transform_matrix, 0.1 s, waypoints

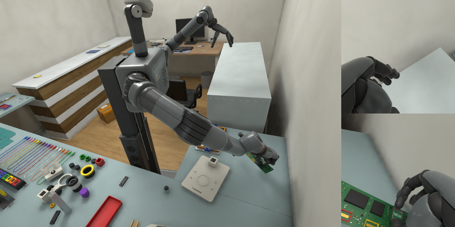R 634 -157 113, -1 -1 -100, 93 38 -2, 7, tips 17 30 108, 25 62 109, 6 45 64, -13 42 57. L 428 456 525, 0 0 -100, -100 0 0, 96, tips 17 13 122, 29 -106 123, 6 -107 125, -18 -107 121. Base. Camera 386 -788 877, -24 78 -58, 97 20 -12
right matrix: -0.377 0.926 -0.012 0.634 0.926 0.377 -0.012 -0.157 -0.007 -0.015 -1.000 0.113; gripper: 0.007; thumb: 0.017 0.030 0.108; index: 0.025 0.062 0.109; middle: 0.006 0.045 0.064; ring: -0.013 0.042 0.057
left matrix: -0.001 -1.000 0.000 0.428 -1.000 0.001 0.000 0.456 0.000 0.000 -1.000 0.525; gripper: 0.096; thumb: 0.017 0.013 0.122; index: 0.029 -0.106 0.123; middle: 0.006 -0.107 0.125; ring: -0.018 -0.107 0.121
base: 0.000 0.000 0.000

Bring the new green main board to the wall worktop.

right matrix: -0.384 0.923 -0.009 0.662 0.923 0.384 -0.013 -0.184 -0.008 -0.013 -1.000 0.061; gripper: 0.000; thumb: 0.019 0.043 0.103; index: 0.024 0.050 0.103; ring: -0.013 0.041 0.057
left matrix: -0.001 -1.000 0.000 0.427 -1.000 0.001 0.000 0.456 0.000 0.000 -1.000 0.525
